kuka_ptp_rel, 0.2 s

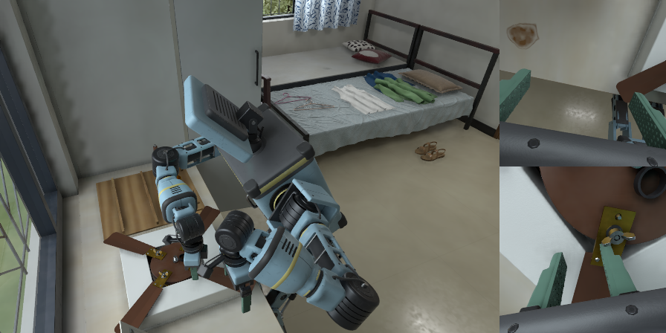R joints 121 -11 -98 86 94 -83 -62, 384 143 105, 0 -1 -100, -37 -93 1, 39. L joints 148 83 -87 124 -67 115 -134, 333 400 305, 0 0 -100, 0 -100 0, 110. Torso joints 396. Base. Camera 530 932 1089, -33 -75 -58, -92 40 0

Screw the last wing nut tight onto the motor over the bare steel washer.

R: PTP_REL {A1 -0.31, A2 1.03, A3 0.13, A4 -1.68, A5 -0.11, A6 -0.32, A7 -2.66}
R: GRIP(38.3)
